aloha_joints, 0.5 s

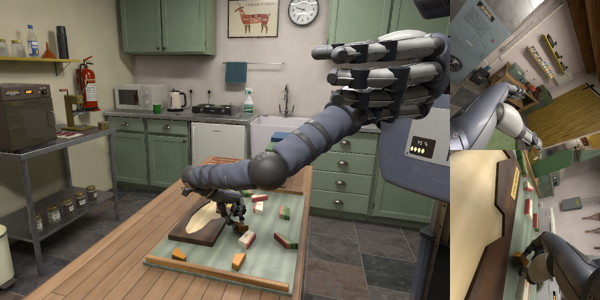R joints 62 2 100 73 -106 -104 77, 300 -468 858, -13 56 -82, -98 -20 2, 8, tips 15 31 124, 15 65 125, 7 44 70, -10 40 62, -21 39 56. L joints 57 14 -32 128 -2 -95 129, 572 78 1370, 77 -63 -1, -63 -77 12, 96, tips 15 12 123, 21 -106 124, 4 -106 125, -13 -107 122, -28 -104 102. Torso joints 774. Base. Camera 826 288 1358, -51 -82 -26, -85 53 1
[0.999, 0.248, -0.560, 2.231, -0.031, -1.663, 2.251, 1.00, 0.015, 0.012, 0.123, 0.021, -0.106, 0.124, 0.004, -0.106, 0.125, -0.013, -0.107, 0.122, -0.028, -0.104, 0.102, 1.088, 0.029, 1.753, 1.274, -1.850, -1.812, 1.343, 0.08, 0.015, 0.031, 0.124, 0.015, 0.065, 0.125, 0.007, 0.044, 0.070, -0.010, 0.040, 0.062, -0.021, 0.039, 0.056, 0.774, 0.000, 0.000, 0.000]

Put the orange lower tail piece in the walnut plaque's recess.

[0.998, 0.249, -0.560, 2.230, -0.031, -1.661, 2.252, 1.00, 0.015, 0.012, 0.123, 0.021, -0.106, 0.124, 0.004, -0.106, 0.125, -0.013, -0.107, 0.122, -0.028, -0.104, 0.102, 1.192, 0.005, 1.771, 1.355, -2.012, -1.713, 1.205, 0.00, 0.016, 0.042, 0.121, 0.016, 0.054, 0.122, 0.007, 0.044, 0.065, -0.010, 0.041, 0.058, -0.021, 0.041, 0.052, 0.774, 0.000, 0.000, 0.000]
